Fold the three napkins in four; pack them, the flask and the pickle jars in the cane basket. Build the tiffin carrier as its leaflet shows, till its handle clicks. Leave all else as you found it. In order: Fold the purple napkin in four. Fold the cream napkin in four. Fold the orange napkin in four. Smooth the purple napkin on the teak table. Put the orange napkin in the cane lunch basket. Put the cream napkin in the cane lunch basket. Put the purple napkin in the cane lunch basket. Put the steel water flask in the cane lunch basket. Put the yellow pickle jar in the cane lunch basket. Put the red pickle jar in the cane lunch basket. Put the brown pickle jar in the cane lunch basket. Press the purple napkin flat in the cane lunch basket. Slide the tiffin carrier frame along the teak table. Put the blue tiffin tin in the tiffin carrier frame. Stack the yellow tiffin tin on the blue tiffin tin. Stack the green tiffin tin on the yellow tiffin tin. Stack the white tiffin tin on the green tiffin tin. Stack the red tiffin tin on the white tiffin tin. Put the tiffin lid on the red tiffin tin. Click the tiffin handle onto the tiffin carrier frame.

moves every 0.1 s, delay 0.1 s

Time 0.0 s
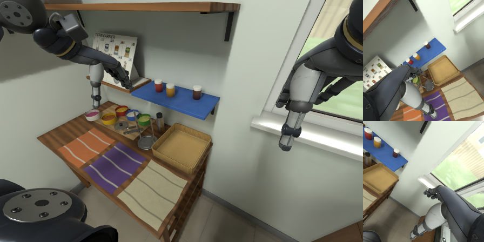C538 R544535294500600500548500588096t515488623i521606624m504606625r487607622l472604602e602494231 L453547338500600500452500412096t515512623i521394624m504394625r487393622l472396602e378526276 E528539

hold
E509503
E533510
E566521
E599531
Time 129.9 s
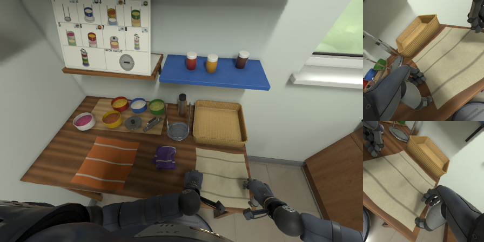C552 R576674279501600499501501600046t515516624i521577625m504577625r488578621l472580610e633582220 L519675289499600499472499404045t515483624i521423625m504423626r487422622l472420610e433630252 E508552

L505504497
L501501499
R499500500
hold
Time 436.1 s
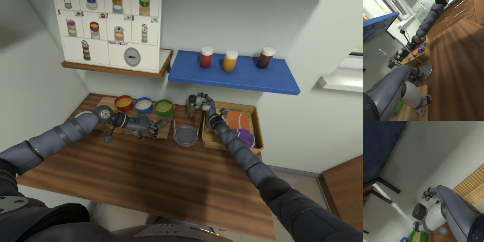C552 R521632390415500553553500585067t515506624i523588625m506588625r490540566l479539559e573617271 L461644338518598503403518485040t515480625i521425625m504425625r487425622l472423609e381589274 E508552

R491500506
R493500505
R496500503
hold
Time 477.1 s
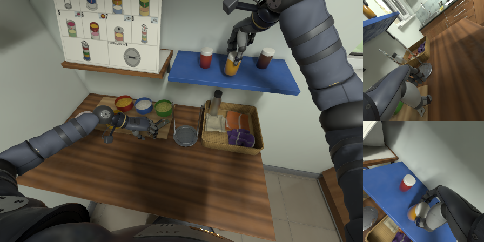C552 R547560365500600505494495600038t515517624i523568625m506571626r490543556l478542551e597562297 L461644338518598503403518485040t515480625i521425625m504425625r487425622l472423609e381589274 E508552

R500499477502498500500
R499501477502498501500
R499502477503496501500e513507490
R499503476503495500500e514507489
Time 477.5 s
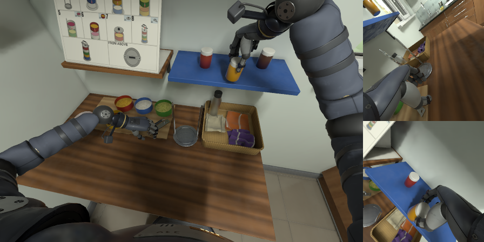C552 R546560355499600509490491599038t515517624i523568625m506570625r490543556l478542551e602565293 L461644338518598503403518485040t515480625i521425625m504425625r487425622l472423609e381589274 E508552

R498503475503494500500e513508489
R498504475503494501500
R499504474503493501500
R498505474503493501500
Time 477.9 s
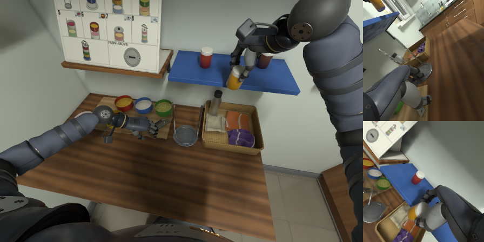C552 R545562344497599514481485597038t515517624i523568625m506570625r490543556l478542551e608569288 L461644338518598503403518485040t515480625i521425625m504425625r487425622l472423609e381589274 E508552

R499509478502494501500
R500514483502495500500
R500519489502495500500
R501524493501496500500
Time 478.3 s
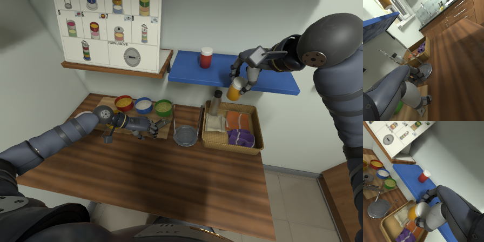C552 R545567337495598518474482595038t515517624i523568625m506570625r490543556l478542551e612574283 L461644338518598503403518485040t515480625i521425625m504425625r487425622l472423609e381589274 E508552

R501527495500496501500
R501527495500496501500
R501526495501496500500
R501526495501496500500
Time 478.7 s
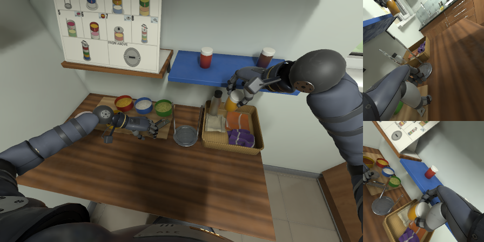C552 R545580335493598518467480592038t515517624i523568625m506570625r490543556l478542551e616583273 L461644338518598503403518485040t515480625i521425625m504425625r487425622l472423609e381589274 E508552

R501527496501496500500t501527494
R501527496501496500500
R501527498499496500500
R500527501498495499500
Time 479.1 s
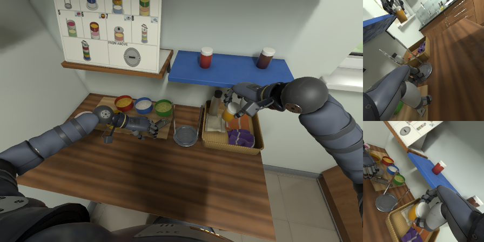C552 R546592334492598518462480590038t515516624i523568625m506570625r490543556l478542551e619588265 L461644338518598503403518485040t515480625i521425625m504425625r487425622l472423609e381589274 E508552

R500527503498495499500
R500527503498495499500
R500526503498495499500
R500526502498494499500
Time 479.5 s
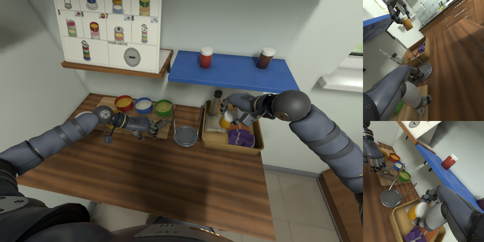C552 R546604335493599514454484588038t515516624i523568625m506570625r490543556l478542551e619592261 L461644338518598503403518485040t515480625i521425625m504425625r487425622l472423609e381589274 E508552

R500526502498494499500
R501526503498495499500
R501525505498495499500
R500524506497495498500
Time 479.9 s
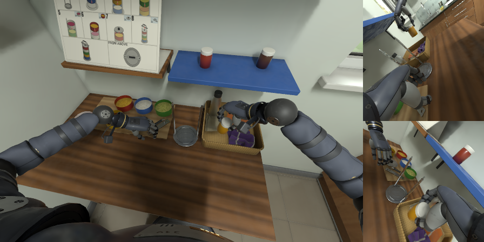C552 R546616336493599510447488584038t515516624i523568625m506570625r490543556l478542551e618594259 L461644338518598503403518485040t515480625i521425625m504425625r487425622l472423609e381589274 E508552

R500522508497495498500
R500522510497495497500
R501521511497495497500
R501520511496495498500
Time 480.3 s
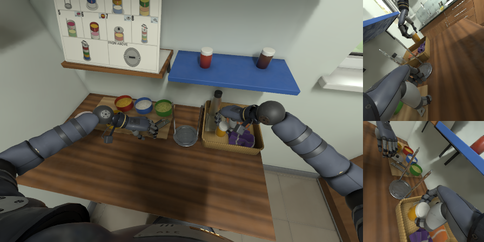C552 R546625340496600506441493580038t515516624i523568625m506570625r490543556l478542551e617595260 L461644338518598503403518485040t515480625i521425625m504425625r487425622l472423609e381589274 E508552

R501520511497495498500
R501520510498496498500
R501519510498498498500
R501518509
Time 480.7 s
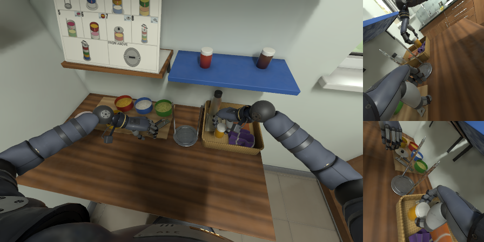C552 R547635345499600500436499576038t515516624i523568625m506570625r490543556l478542551e612597265 L461644338518598503403518485040t515480625i521425625m504425625r487425622l472423609e381589274 E508552

R500519505
R501520501
R500518499
R500517499
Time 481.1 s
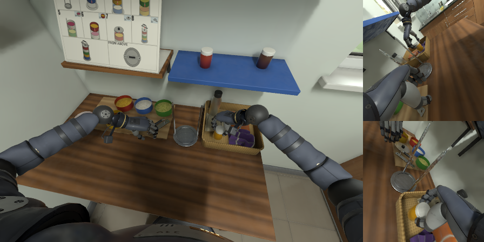C552 R547643346499600500436500576038t515516624i523568625m506570625r490543556l478542551e610600264 L461644338518598503403518485040t515480625i521425625m504425625r487425622l472423609e381589274 E508552

R500517500
R500517500
R500516500
R500513500t501527493i499489497
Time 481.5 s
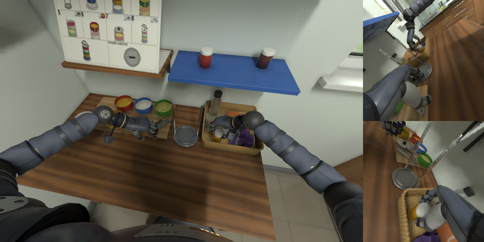C552 R547651346499600500436500576037t515517624i523566625m506571625r490543556l478542551e609602263 L461644338518598503403518485040t515480625i521425625m504425625r487425622l472423609e381589274 E508552

R500507499
R500502499
hold
hold
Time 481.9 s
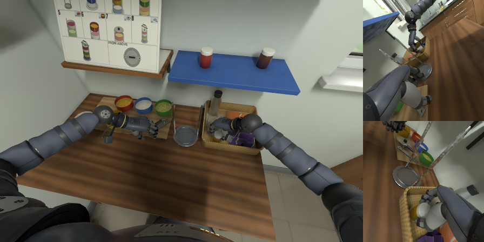C552 R547653346499600500436500577036t515518624i524567625m506571625r490543556l478542551e608603262 L461644338518598503403518485040t515480625i521425625m504425625r487425622l472423609e381589274 E508552

R500501500
R500502500
R500503500
R500504500500500499500
R500505499
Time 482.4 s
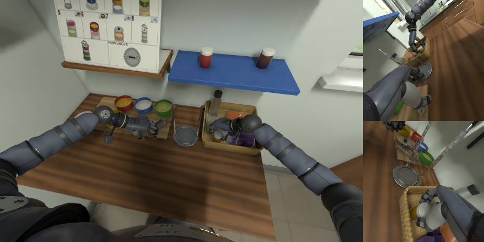C552 R547654346500600500436500577036t515518624i524567625m506571625r490543556l478542551e608603262 L461644338518598503403518485040t515480625i521425625m504425625r487425622l472423609e381589274 E508552

R500504499
R501503500
R501503500
hold
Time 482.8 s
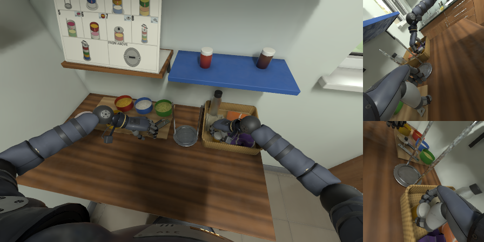C552 R547656346500600500436500577036t515518624i524567625m506571625r490543556l478542551e608604262 L461644338518598503403518485040t515480625i521425625m504425625r487425622l472423609e381589274 E508552

hold
hold
R501502500t500513498i499495499m500492498
Rt499500500i500500501m500499500
R501502500499500500500t500499500i500502500m500502500
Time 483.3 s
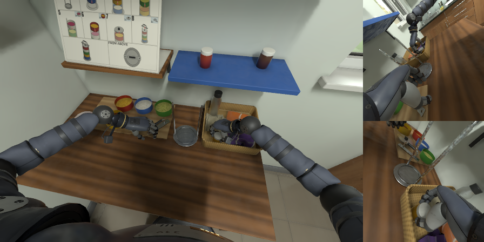C552 R547656346500600500436500576037t515517624i524567625m506571625r490543556l478542551e608604262 L461644338518598503403518485040t515480625i521425625m504425625r487425622l472423609e381589274 E508552

Rt500498500i500503500m500503500
Rt500497500i500504500m500504500
Rt500494500i500511500m500508500r500499502l500499501
Ri500512500r501496503l501498505
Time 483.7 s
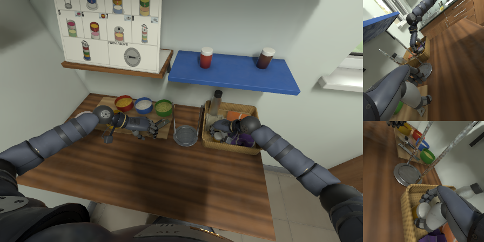C552 R548657346500600499436500576045t515513624i524571625m506575625r490543556l478542551e607604262 L461644338518598503403518485040t515480625i521425625m504425625r487425622l472423609e381589274 E508552

Rt500499500i500508500m500504500r500499505l500499503
Rt500503500r500499503l501499506
Rt500501500i500502500m501502500r500501505l501499504
Rr500499505
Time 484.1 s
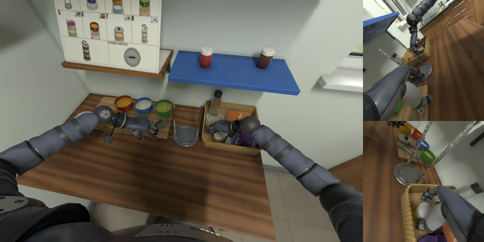C552 R548657346500600499436501576054t515512624i524581625m506581625r490541561l478540556e607604262 L461644338518598503403518485040t515480625i521425625m504425625r487425622l472423609e381589274 E508552

Rt500499500r500499505l500499502
Rr500500502
R500499500r500500501l500500501
R500493500
